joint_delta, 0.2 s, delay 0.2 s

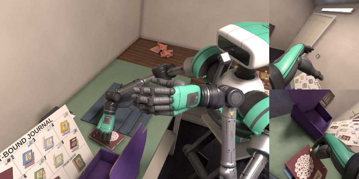R joints 41 48 -45 89 80 -60 -41, 517 -197 48, 2 0 -100, 47 88 0, 0, tips 12 40 124, 16 56 125, 7 45 64, -10 43 57, -22 41 52. L joints 59 30 -7 131 24 -84 99, 498 179 610, 73 -67 -11, -68 -70 -22, 96, tips 15 12 123, 21 -106 124, 4 -106 125, -13 -107 122, -28 -104 102. Torso joints 292. Base. Camera 708 705 979, -27 -79 -56, -96 28 6

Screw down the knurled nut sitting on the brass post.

R482509497526443535609501t505523490i504479490m500500500r500500500l500501499 L501500499498499501500500
